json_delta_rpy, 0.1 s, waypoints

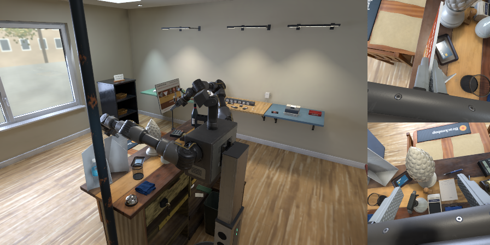R 524 -248 452, 71 10 -69, 15 -99 0, 96. L 769 159 288, 12 -61 -78, -99 -3 -12, 3. Base. Camera -484 1062 1001, 53 -76 -38, -82 -57 0

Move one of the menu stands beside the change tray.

{"right": {"position": {"x": 0.1, "y": -0.5, "z": -0.1}}, "left": {"position": {"x": -0.6, "y": -0.7, "z": -8.2}, "rotation": {"roll": -0.7, "pitch": 0.1, "yaw": 0.6}, "grip": 0.00}}
